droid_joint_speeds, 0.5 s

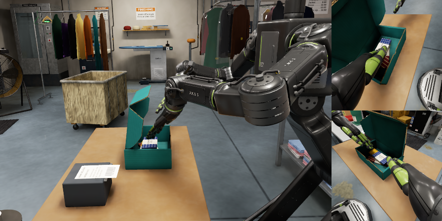R joints 16 51 -18 113 81 -69 15, 400 -186 125, -30 46 -84, 89 45 -8, 30, tips 55 104 75, 28 143 97, 4 153 102, -18 145 97, -40 123 85. L joints 66 45 -79 106 76 -60 22, 431 94 99, -31 -5 -95, -72 66 20, 26, tips 55 -104 75, 27 -141 100, 1 -148 108, -17 -144 99, -40 -123 85. Torso joints 435. Base. Camera 467 974 458, 0 -96 -28, -100 1 -2

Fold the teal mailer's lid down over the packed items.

[0.06, 0.03, 0.03, -0.22, -0.06, 0.20, -0.76, 0.70, 0.000, 0.000, 0.000, 0.000, 0.002, -0.004, 0.000, 0.000, 0.000, 0.000, 0.000, 0.000, 0.000, 0.000, 0.000, -0.03, 0.71, 0.30, 0.35, 0.53, 0.26, -0.98, 0.70, 0.000, 0.000, 0.000, -0.001, 0.000, 0.000, 0.003, -0.004, -0.005, 0.000, 0.000, 0.000, 0.000, 0.000, 0.000, 0.000, 0.000, 0.000, 0.000]
